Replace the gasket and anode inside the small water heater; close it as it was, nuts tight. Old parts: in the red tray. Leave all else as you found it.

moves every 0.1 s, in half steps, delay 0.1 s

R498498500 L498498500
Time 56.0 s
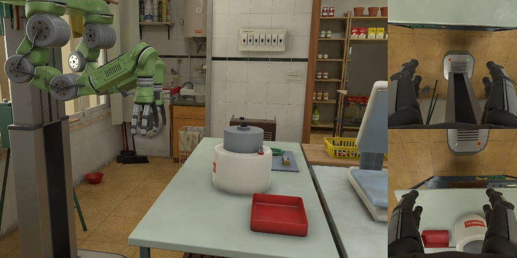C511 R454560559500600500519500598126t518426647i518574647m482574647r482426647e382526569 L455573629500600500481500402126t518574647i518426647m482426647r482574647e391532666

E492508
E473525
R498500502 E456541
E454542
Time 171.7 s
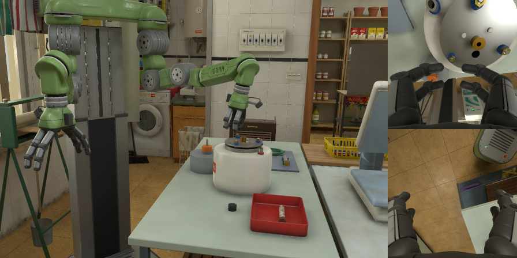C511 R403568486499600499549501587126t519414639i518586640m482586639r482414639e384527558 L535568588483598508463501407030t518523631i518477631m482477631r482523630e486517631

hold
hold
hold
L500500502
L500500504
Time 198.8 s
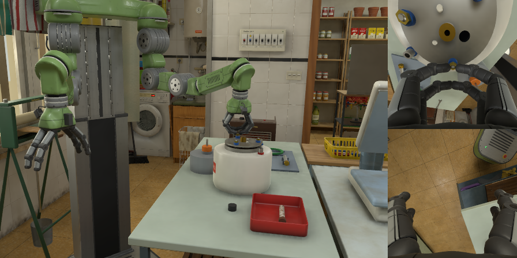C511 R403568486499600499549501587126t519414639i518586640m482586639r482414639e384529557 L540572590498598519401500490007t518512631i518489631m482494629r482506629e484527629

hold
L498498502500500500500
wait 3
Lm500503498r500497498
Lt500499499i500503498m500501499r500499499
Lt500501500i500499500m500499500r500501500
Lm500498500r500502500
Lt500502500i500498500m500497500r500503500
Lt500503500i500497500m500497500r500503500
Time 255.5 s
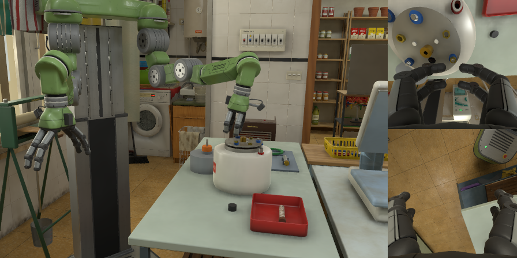C511 R403568486499600499549501587126t519414639i518586640m482586639r482414639e384529557 L531567563482598506466500406022t519519630i518481631m482481630r482519630e490512616

hold
hold
hold
L498510502500494500500i500501499
L500520502500488500500m500501500r500499500
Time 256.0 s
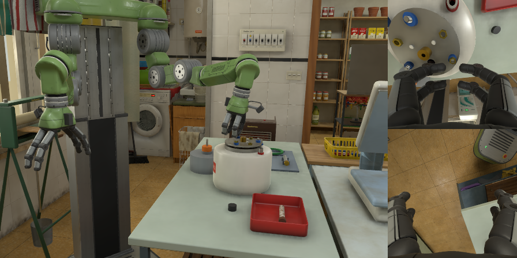C511 R403568486499600499549501587126t519414639i518586640m482586639r482414639e384529557 L531568563482598507464500407022t519519630i518481631m482481630r482519630e490513616

L500524502
L500518502
L498510502
hold
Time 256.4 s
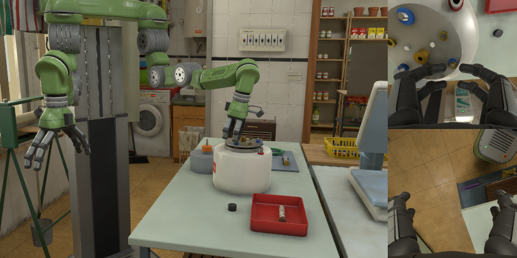C511 R403568486499600499549501587126t519414639i518586640m482586639r482414639e384529557 L531573563482598506468500405021t519519630i518482630m482482630r482518630e490516616

hold
hold
Lt500495500i500504500m500505500r500495500
hold
Li500504500
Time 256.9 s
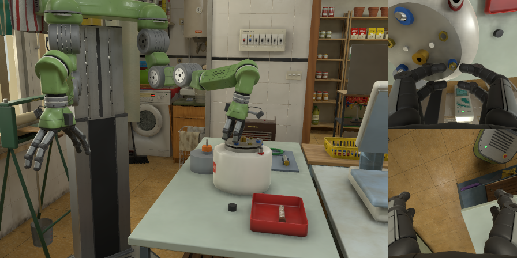C511 R403568486499600499549501587126t519414639i518586640m482586639r482414639e384529557 L531573563482598506468500405020t519518630i518482630m482483630r482517630e490516616

Lt500497500i500505500m500505500r500495500
Lm500505500r500495500
Lt500497500i500504500
Lt500502500i500499500m500505500r500495500
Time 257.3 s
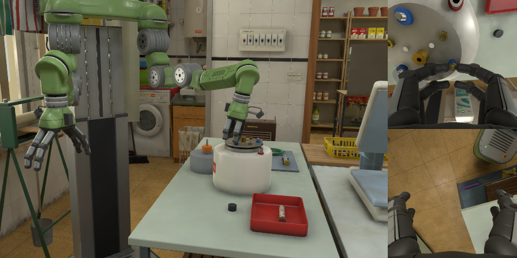C511 R403568486499600499549501587126t519414639i518586640m482586639r482414639e384529557 L531573562482598506468500405009t519513630i518488631m482490630r482510630e490516616

Li500499500m500505500r500495500
hold
Lt500497499i500504498m500502498r500498498
Lt500494498i500508497m500505496r500496496
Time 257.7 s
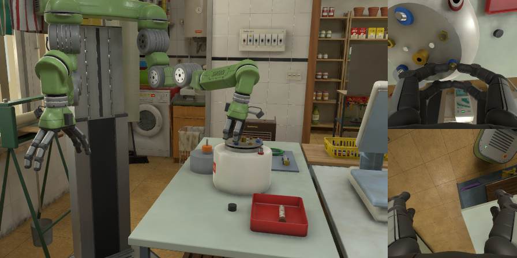C511 R403568486499600499549501587126t519414639i518586640m482586639r482414639e384529557 L531573563482598506468500405012t519515630i518487631m482493631r482507631e490516616

Lt500494498i500508497r500495496
Lt500496499i500506498m500504498r500496498
hold
L498500502500486500500
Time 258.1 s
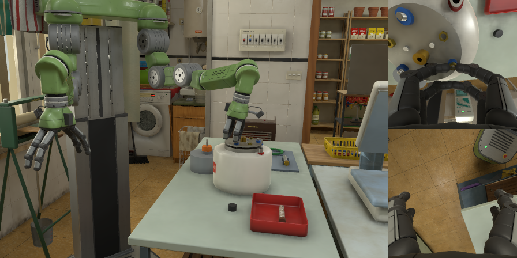C511 R403568486499600499549501587126t519414639i518586640m482586639r482414639e384529557 L531573562482598506468500405008t519512630i518489631m482494630r482506630e490516616

L498500498500466500500
L497502494500438500500
L499502492500412500500
L503502490500394500500i500507496m500504497
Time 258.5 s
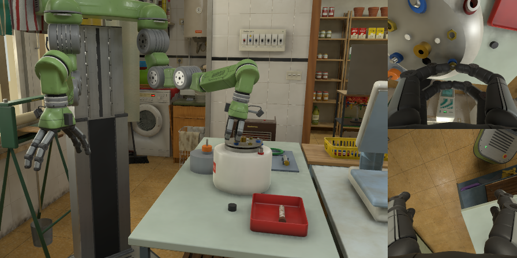C511 R403568486499600499549501587126t519414639i518586640m482586639r482414639e384529557 L531573561482598498510500401008t519512630i518489631m482494630r482506630e490522618

L505502489500388500500
L507500491500388500500
L509500493498388500500
L512502497498390500500
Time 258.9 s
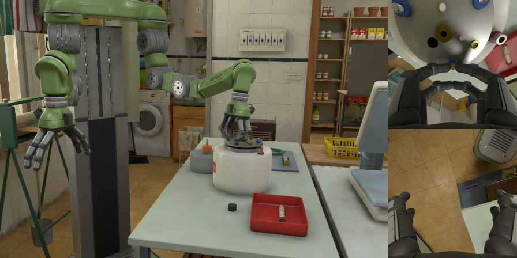C511 R403568486499600499549501587126t519414639i518586640m482586639r482414639e384529557 L533572557489598485580500440008t519512630i518489631m482494629r482506630e488532621

L514502499498390500500
L514500501500388502500
L515500505500388502500
L515502509500388500500
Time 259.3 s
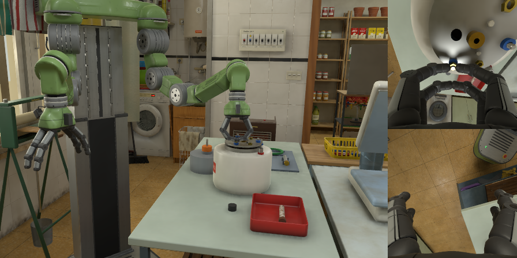C511 R403568486499600499549501587126t519414639i518586640m482586639r482414639e384529557 L536572557503598482599500517008t519512630i518489630m482494629r482506630e485538621

L513502511500388498500
L511502513500388500500
L510502515498390500500
L508502517500390500500
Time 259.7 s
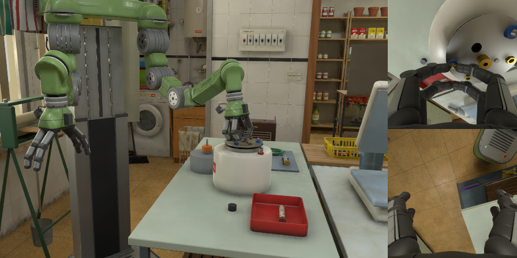C511 R403568486499600499549501587126t519414639i518586640m482586639r482414639e384529557 L539572558516598489555500584008t519512630i518488630m482494629r482506630e483541620

L504502520500388500500
L502502520500388500500
L498502520500390500500
L496502519500390500500
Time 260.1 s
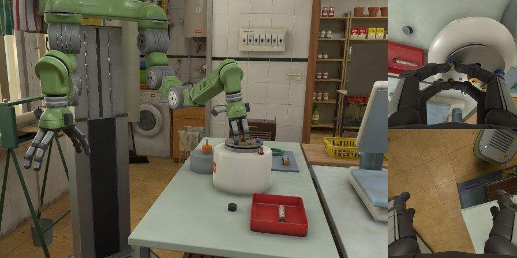C511 R403568486499600499549501587126t519414639i518586640m482586639r482414639e384529557 L540572562519598502486500599008t519511630i518488630m482494629r482506630e483540617

L494502517500388500500
L489500515500388500500
L487500513500388500500
L487500511500400500500
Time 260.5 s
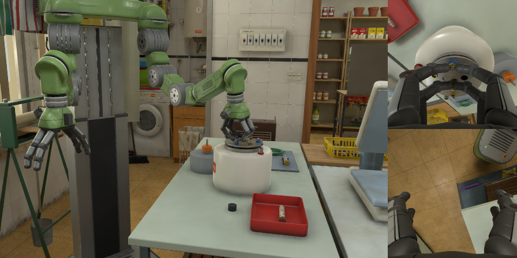C511 R403568486499600499549501587126t519414639i518586640m482586639r482414639e384529557 L538572564511598515418501557008t519512630i518488630m482494629r482506630e486537613

L489500509502416500500
L491500509500444502500
L495502507500474500500
L499502506500494500500
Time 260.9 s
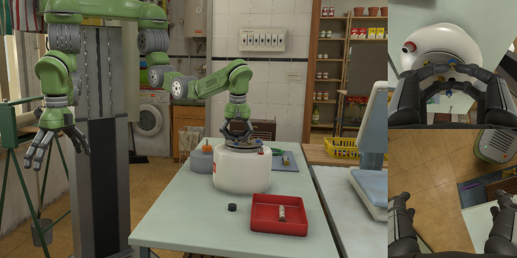C511 R403568486499600499549501587126t519414639i518586640m482586639r482414639e384529557 L536572565502598519400501507008t519512630i518488630m482494629r482506630e488529613

hold
hold
L498498504500500500500
hold
hold
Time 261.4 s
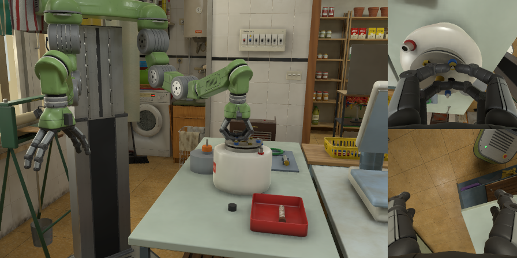C511 R403568486499600499549501587126t519414639i518586640m482586639r482414639e384529557 L536572565502598519400501506008t519512630i518488630m482494629r482506630e488529613

hold
L498498504500500500500
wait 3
Lt500498499i500505498m500503499
Lt500499500i500502500m500500499r500500499
Lt500501500i500499500m500499500r500501500
Lt500502500i500498500m500498500r500502500
Lt500503500i500497500m500497500r500503500
Lt500503500i500497500
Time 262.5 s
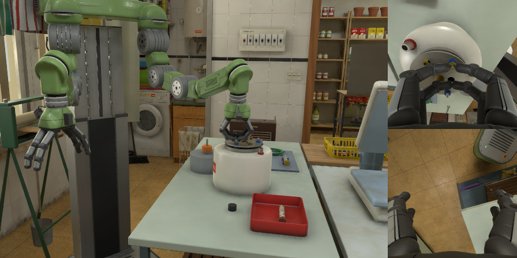C511 R403568486499600499549501587126t519414639i518586640m482586639r482414639e384529557 L536572566502598519400501506010t519513630i518487630m482492630r482508630e488529613

Lt500506500i500494500m500491500r500509500
Lt500504500i500496500m500492501r500509501
Lt500502500m500493501
hold
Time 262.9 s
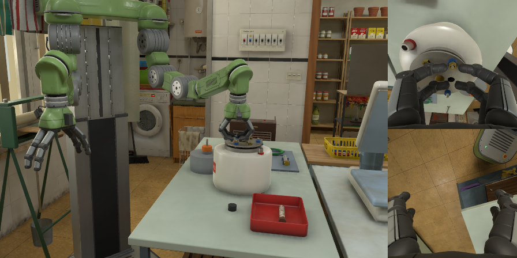C511 R403568486499600499549501587126t519414639i518586640m482586639r482414639e384529557 L536572566502598519400501506020t519518630i518482631m482485630r482516630e488529613

L500498502500506500500
L502500502500528500500
Re502502498 L504502502500552500500e492500503
L508502501500578500500
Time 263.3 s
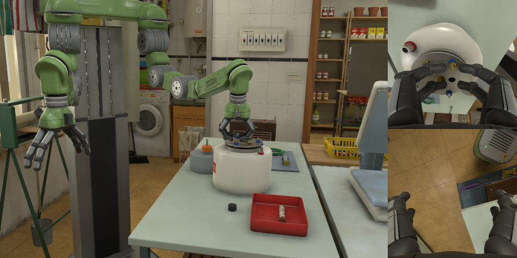C511 R403568486499600499549501587126t519414639i518586640m482586639r482414639e384529557 L536572565503598519401500515020t519518630i518482631m482483630r482518630e487529613

L512498497500598500500
L510498495500608500500
L509498491500610500500
L507500489500610500500
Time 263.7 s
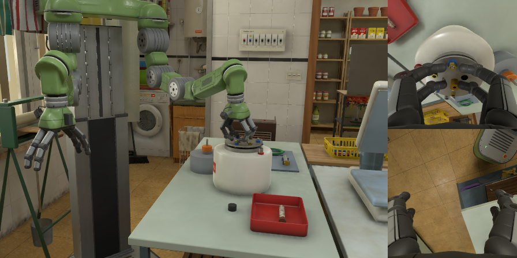C511 R403568486499600499549501587126t519414639i518586640m482586639r482414639e384529557 L539573564515598511440500580020t519518630i518482631m482483630r482518630e483532616

L505498489500610500500
L501498490500608500500
L497498488500610500500
L495500488500610500500
